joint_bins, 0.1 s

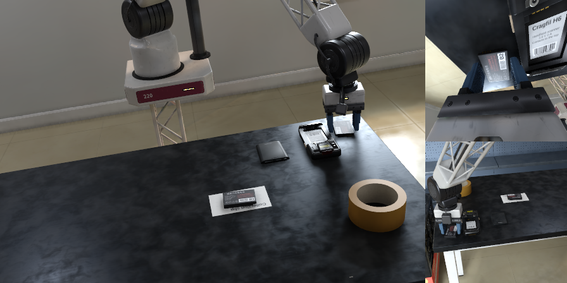R joints -31 32 21 84 0 44 42, 831 479 18, 0 0 -100, -20 -98 0, 52. Camera 1891 94 636, -87 4 -49, 12 99 -13

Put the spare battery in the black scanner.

128 128 128 128 128 128 128 93
